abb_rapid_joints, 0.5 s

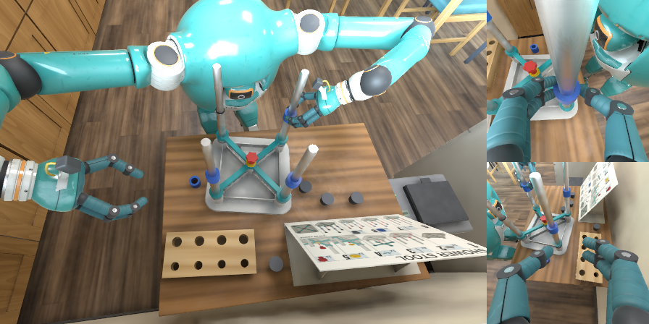R joints 103 114 -55 88 154 -90 22, 459 -366 367, 13 75 -65, 99 -16 1, 44, tips 0 -31 145, 12 30 147, -12 30 147. L joints 101 88 -55 132 -39 63 -150, 319 86 234, -35 -66 -67, -87 49 -3, 30, tips 0 23 144, 12 -23 146, -12 -25 146. Torso joints 311. Base. Camera 669 -243 787, -40 20 -89, 38 92 4
T_ROB_R: MoveAbsJ [103.3,113.6,-55.2,87.7,153.8,-89.7,21.8], vmax, fine, tool0;
T_ROB_R: g_MoveTo 44.2;
T_ROB_R: Set_thumb [0.0,-30.9,145.0];
T_ROB_R: Set_index [11.5,30.3,146.9];
T_ROB_R: Set_middle [-11.5,30.4,147.0];
T_ROB_L: MoveAbsJ [101.4,88.5,-54.8,131.8,-39.2,62.6,-149.5], vmax, fine, tool0;
T_ROB_L: g_MoveTo 29.6;
T_ROB_L: Set_thumb [0.0,22.8,144.3];
T_ROB_L: Set_index [11.5,-23.2,145.9];
T_ROB_L: Set_middle [-11.5,-24.6,146.2];
Set_torso [311.2];
Set_base [0.0,0.0,0.0];

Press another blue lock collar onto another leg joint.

T_ROB_R: MoveAbsJ [103.4,113.3,-55.1,87.5,153.6,-89.7,21.9], vmax, fine, tool0;
T_ROB_R: g_MoveTo 44.3;
T_ROB_R: Set_thumb [0.0,-31.1,145.0];
T_ROB_R: Set_index [11.5,30.4,146.9];
T_ROB_R: Set_middle [-11.5,30.5,147.0];
T_ROB_L: MoveAbsJ [99.7,88.2,-55.5,132.0,-40.8,61.9,-150.4], vmax, fine, tool0;
T_ROB_L: g_MoveTo 15.0;
T_ROB_L: Set_thumb [0.0,-8.2,129.3];
T_ROB_L: Set_index [11.5,1.6,136.9];
T_ROB_L: Set_middle [-11.5,1.5,137.0];
Set_base [-0.1,0.0,0.0];
